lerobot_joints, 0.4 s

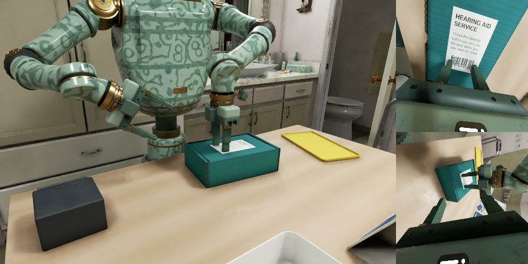R joints 30 55 -35 98 133 -75 38, 441 -210 177, 9 85 -53, 4 52 85, 80. L joints 82 -2 -106 65 109 -84 -1, 472 -39 87, 0 0 -100, 100 -8 0, 44. Torso joints 388. Base. Camera 1047 -460 372, -81 49 -33, 51 86 0
{"right_j1.pos": 29.7, "right_j2.pos": 55.2, "right_j3.pos": -34.7, "right_j4.pos": 97.7, "right_j5.pos": 133.4, "right_j6.pos": -74.6, "right_j7.pos": 37.8, "right_grip.pos": 73, "left_j1.pos": 82.1, "left_j2.pos": -1.5, "left_j3.pos": -105.9, "left_j4.pos": 65.4, "left_j5.pos": 108.9, "left_j6.pos": -84.0, "left_j7.pos": -0.9, "left_grip.pos": 40, "t1.pos": 388.2, "forward.pos": 0.0, "left.pos": 0.0, "turn_left.pos": 0.0}

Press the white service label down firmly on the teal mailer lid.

{"right_j1.pos": 29.8, "right_j2.pos": 55.2, "right_j3.pos": -34.7, "right_j4.pos": 97.7, "right_j5.pos": 133.4, "right_j6.pos": -74.6, "right_j7.pos": 37.9, "right_grip.pos": 73, "left_j1.pos": 87.4, "left_j2.pos": 2.7, "left_j3.pos": -104.8, "left_j4.pos": 72.9, "left_j5.pos": 113.0, "left_j6.pos": -86.8, "left_j7.pos": 1.9, "left_grip.pos": 44, "t1.pos": 387.8, "forward.pos": 0.1, "left.pos": -0.1, "turn_left.pos": 0.0}
